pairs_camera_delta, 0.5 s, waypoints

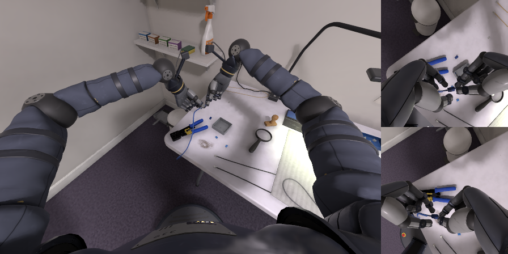R 77 -106 566, -35 93 6, -13 -12 98, 0, tips 15 41 124, 16 54 125, 6 45 63, -10 43 56, -22 42 51. L 46 -92 560, 80 53 28, 31 3 -95, 7, tips 15 -31 124, 15 -63 125, 7 -44 74, -10 -40 66, -22 -39 59. Base. Head -6 52. Camera 1319, 0 -62 -78

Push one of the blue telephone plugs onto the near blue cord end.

R: position x=+0 y=+0 z=+0 thumb thumb_x=+2 thumb_y=+12 thumb_z=-4 index index_x=+2 index_y=-12 index_z=-4 middle middle_x=+0 middle_y=+0 middle_z=+0 ring ring_x=+0 ring_y=+0 ring_z=+0 little little_x=+0 little_y=-1 little_z=+1 | L: position x=+7 y=-3 z=+2 rotation rx=+4.0 ry=+6.2 rz=-2.8 grip=+1 thumb thumb_x=+0 thumb_y=+0 thumb_z=+0 index index_x=+0 index_y=-1 index_z=+0 middle middle_x=+0 middle_y=+0 middle_z=+0 ring ring_x=+0 ring_y=+0 ring_z=+0 little little_x=+1 little_y=+0 little_z=+0 | base forward=+0 left=+0 turn_left=+0.0
